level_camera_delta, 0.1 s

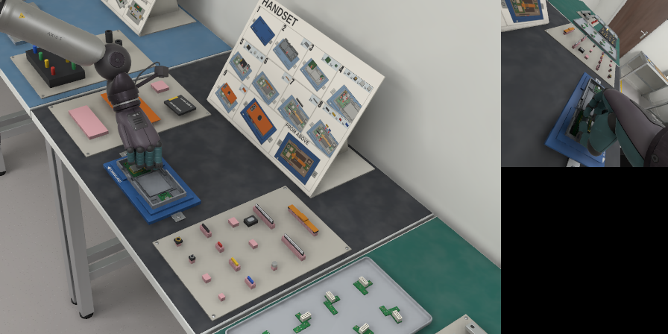R -155 962 1124, 0 100 0, 57 0 -82, 3, tips 18 33 107, 18 58 108, 6 43 71, -10 40 63, -22 40 57. Base. Camera 979, 5 64 76, 100 -7 0

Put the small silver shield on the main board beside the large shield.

R500501500500500500498t500501499i500498499m500500500r500500500l500500501
